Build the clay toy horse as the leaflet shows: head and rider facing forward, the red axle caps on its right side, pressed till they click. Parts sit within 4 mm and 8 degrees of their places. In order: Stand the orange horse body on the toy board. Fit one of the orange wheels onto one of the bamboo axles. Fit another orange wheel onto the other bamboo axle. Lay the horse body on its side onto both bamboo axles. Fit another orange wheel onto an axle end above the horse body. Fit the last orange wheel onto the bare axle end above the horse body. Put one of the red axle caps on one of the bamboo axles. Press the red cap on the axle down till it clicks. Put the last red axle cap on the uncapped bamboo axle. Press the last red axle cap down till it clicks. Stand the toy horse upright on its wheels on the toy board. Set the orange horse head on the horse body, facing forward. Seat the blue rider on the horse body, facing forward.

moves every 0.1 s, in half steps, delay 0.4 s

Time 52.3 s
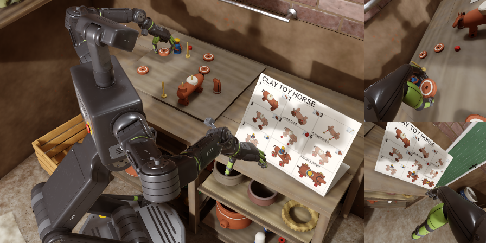C544 R540788500499600499591501541096t515488623i521606624m504606625r487607622l472604602e479715429 L469816709500600499401499485049t515484624i524420625m506420625r490459557l478459551e383749671

L563494516
L539504509
L515506504
L503504500
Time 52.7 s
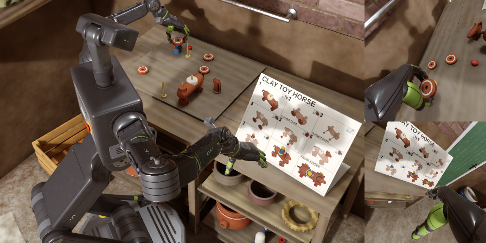C544 R540788500499600499591501541096t515488623i521606624m504606625r487607622l472604602e479715429 L486806714500600499401499484049t515484624i524420625m506420625r490458556l478458551e400767674

hold
hold
hold
hold
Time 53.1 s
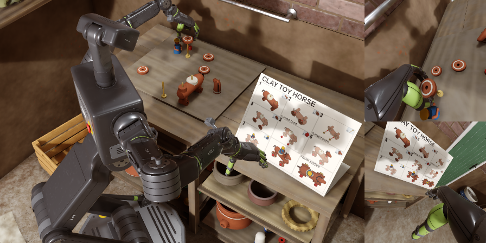C544 R541788500499600499591501541096t515488623i521606624m504606625r487607622l472604602e479715429 L496807717499600499401499484049t515484624i524420625m506420625r490458556l478458550e412771674

hold
hold
L496496498
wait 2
L500498500
hold
